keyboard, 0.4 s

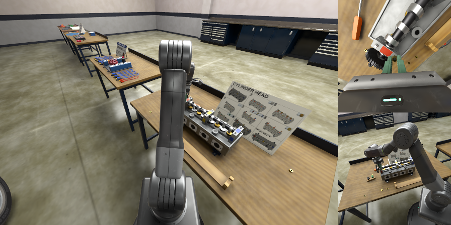R 115 502 724, 0 100 0, -15 0 -99, 13. Base. Camera 703, 0 66 75, 100 0 0

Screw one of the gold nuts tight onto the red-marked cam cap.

> w1 e48 x13
